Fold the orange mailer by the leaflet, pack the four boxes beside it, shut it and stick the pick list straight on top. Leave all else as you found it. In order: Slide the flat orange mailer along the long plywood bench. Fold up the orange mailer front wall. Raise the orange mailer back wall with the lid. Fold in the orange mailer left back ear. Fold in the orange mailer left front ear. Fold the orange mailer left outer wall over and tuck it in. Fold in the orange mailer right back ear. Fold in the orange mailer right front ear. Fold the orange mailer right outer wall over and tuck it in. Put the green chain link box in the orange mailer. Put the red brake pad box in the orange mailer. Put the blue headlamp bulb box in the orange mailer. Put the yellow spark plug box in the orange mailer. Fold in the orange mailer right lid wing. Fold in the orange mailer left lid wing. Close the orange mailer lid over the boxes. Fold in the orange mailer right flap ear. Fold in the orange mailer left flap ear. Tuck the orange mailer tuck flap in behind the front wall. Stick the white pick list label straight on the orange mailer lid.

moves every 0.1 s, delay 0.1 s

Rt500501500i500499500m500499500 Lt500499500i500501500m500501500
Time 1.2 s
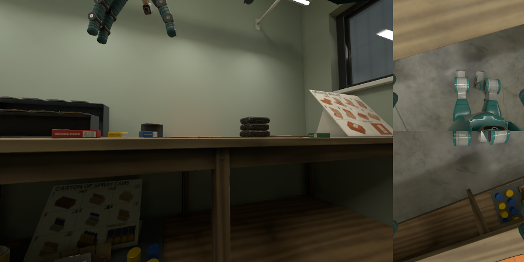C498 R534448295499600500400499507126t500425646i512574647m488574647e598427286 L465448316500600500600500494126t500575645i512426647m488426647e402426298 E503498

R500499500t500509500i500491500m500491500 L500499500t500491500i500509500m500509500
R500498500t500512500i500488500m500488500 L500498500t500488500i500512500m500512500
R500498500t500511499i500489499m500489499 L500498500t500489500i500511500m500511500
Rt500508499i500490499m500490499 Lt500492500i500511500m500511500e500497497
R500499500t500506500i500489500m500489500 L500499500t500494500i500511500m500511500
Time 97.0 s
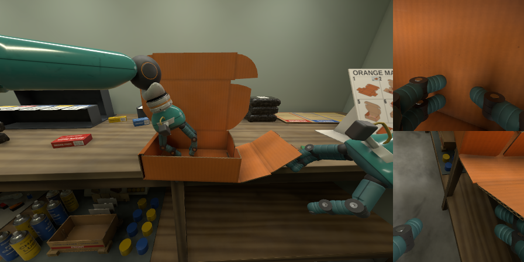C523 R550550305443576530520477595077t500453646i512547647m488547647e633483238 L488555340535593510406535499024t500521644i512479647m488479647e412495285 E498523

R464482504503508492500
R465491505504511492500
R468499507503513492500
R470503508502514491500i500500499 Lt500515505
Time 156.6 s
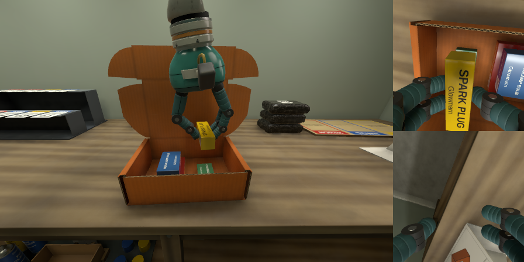C523 R613523287523597511459500591048t500467645i512533647m488532647e631443218 L503528315516598514402517495020t500520644i512483646m488483646e419470291 E498523

hold
L499500500501500499500
Le500496500
L500500500500500500500
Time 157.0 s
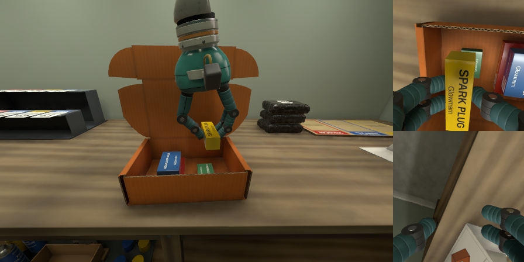C523 R613523287523597511459500591048t500467645i512533647m488532647e631443218 L504528315517597515402518496020t500520644i512483646m488483646e421470291 E498523

hold
L499503501
L498517504499501502500
L498534505499502504500
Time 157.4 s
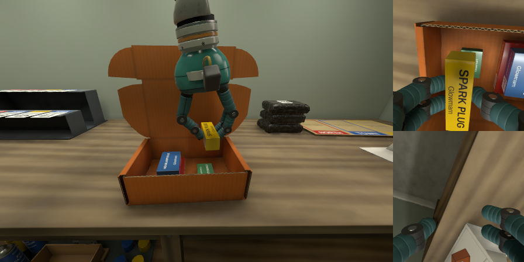C523 R613523287523597511459499591048t500467645i512533647m488532647e631443218 L503531316516598514401516496020t500520644i512483646m488483646e421471291 E498523

L499542504499501503500
L500540502
L500531500
L500521499
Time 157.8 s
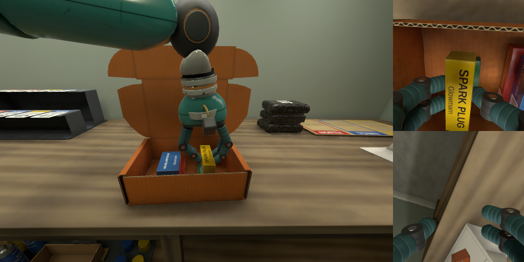C523 R613523287523597511459500591048t500467645i512533647m488532647e631443218 L503548317513598513401514497020t500520644i512483646m488483646e424480291 E498523

L500511500
L500504500
hold
hold
Rt500504500i500495500m500496500 Lt500482493i500514495m500513496
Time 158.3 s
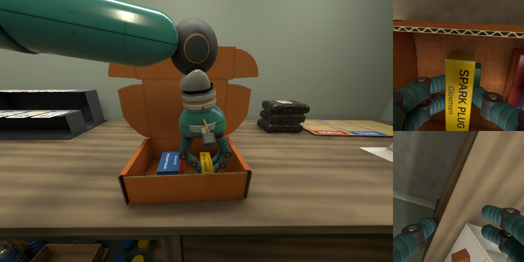C523 R613523287523597511459499591048t500467645i512533647m488532647e631443218 L503550317513598513401514497020t500520644i512483646m488483646e423482291 E498523

Rt500512500i500488500m500488500 Lt500494498i500505499m500505499
Rt500512500i500488500m500488500 Lt500501500i500499500m500499500
Rt500504499i500497499m500497499 Lt500502500i500498500m500498500
Rt500512496i500490497m500490497 Lt500503500i500497500m500497500
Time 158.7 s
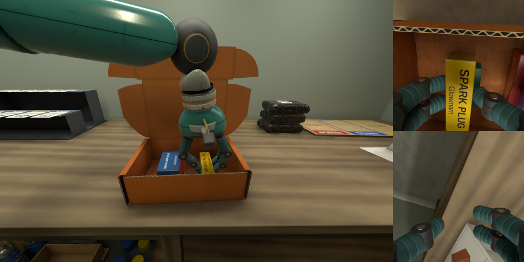C523 R613523287523597511459500591027t500477645i512522647m488522647e631443218 L503550317513598513401514497024t500522645i512481646m488481646e423482291 E498523

Rt500503499i500497499m500497499 Lt500503500i500497500m500497500
Rt500511497i500491498m500491498
Rt500497502i500501501m500501501 Li500496500m500496500
Rt500503500i500497500m500497500
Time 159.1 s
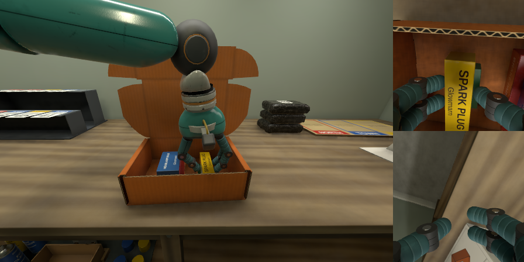C523 R613523287523597511459499591013t500485643i512516645m488516645e631443218 L503551317513598513401514497030t500525645i512478646m488478646e424482291 E498523

Rt500494503i500503502m500504502 Li500497500
R498500502500499501500i500503501m500503501 L500497500t500501500
R489499510502494505500t500496501 L500484499m500499500
R479499518504490510500 L500468498
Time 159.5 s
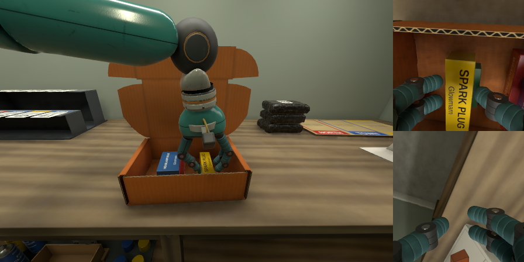C523 R611523289519597513456497590021t500480646i512519646m488519646e631443218 L503548317513598513401514497033t500526645i512475646m488475646e423481291 E498523

R475499522505488513500 L501456494e497472501
R475499523505487514500 L500451489500499500500
R475499523505486513500 L497452490498493499500
R475499522504487513500 L492458495496486499500
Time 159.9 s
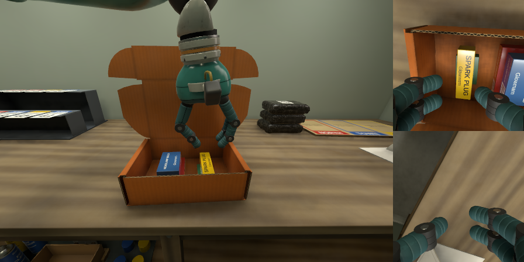C523 R599523299497598522441481579022t500480645i512519646m488519646e631446222 L502528313513598513401515493034t500526645i512475646m488475646e421469291 E498523

R474498523505487513500 L489465500495483498500
R475499524505487513500 L489471503495482498500
R475499523505487514500 L489474504495481498500
R475499523505487514500 L489474504495481498500
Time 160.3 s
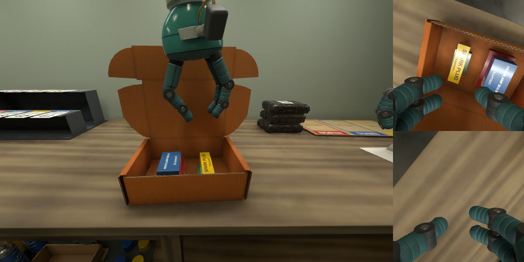C523 R588522310473593525433463564022t500480645i512519646m488519646e632450228 L498514314513599510408516465034t500526645i512475646m488475646e418463290 E498523

R475499523505487513500 L488474504495482497500e491484496
R474500523505487513500 L489474504496482497500
R474499524505487513500 L489474504496482498500
R475499524505487513500 L489474504495482498500
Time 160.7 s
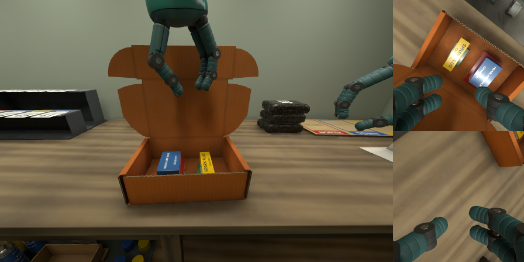C523 R576521320451583524431445547022t500480645i512519646m488519646e632458238 L493502315515599507421516440034t500526645i512475646m488475646e414456288 E498523

R475500523505487513500 L488475504495481498500
R474501523505487513500 L488474503495481498500
R474500524505488513500e489524529 L489474503496482498500
R474500524505488513500 L489475504496482497500
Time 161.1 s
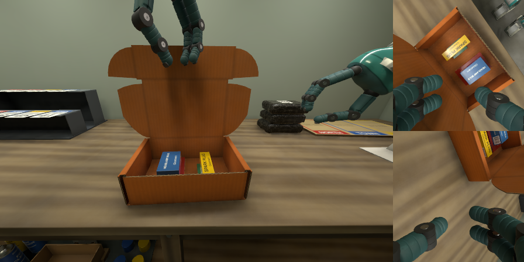C523 R564521331431570518436429529022t500480645i512519646m488519646e628469250 L488491317517599504442513420034t500526645i512475646m488475646e411451286 E498523

R474499524505487513500 L489475505495482497500
R474501524505487513500 L490477506495482498500
R474500525505487513500 L493480510495482498500
R475500525504487513500 L496484515496481498500
